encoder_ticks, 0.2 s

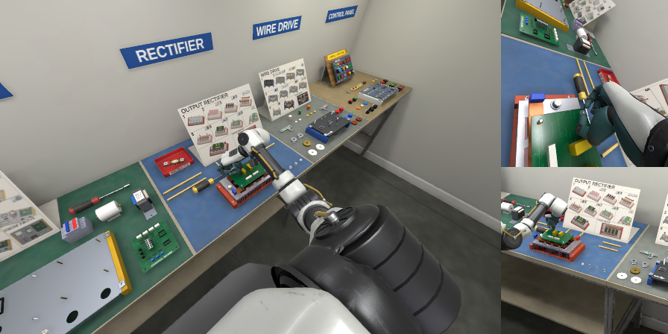R joints 20 29 88 62 -81 -51, 506 -315 80, 5 7 -100, 61 79 9, 5, tips 18 33 106, 18 63 108, 6 43 74, -10 40 66, -22 39 59. Torso joints 447. Base. Head -40 48. Camera 52 -55 699, 51 -43 -74, -64 -77 0
2278,2382,3044,2749,1123,1473,5,18,33,106,18,63,108,6,43,74,-10,40,66,-22,39,59,447,0,0,2048,1594,2592

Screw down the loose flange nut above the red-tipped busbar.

2279,2383,3041,2752,1123,1472,0,17,36,107,19,58,108,6,43,74,-10,40,65,-22,39,60,447,0,0,2048,1594,2592
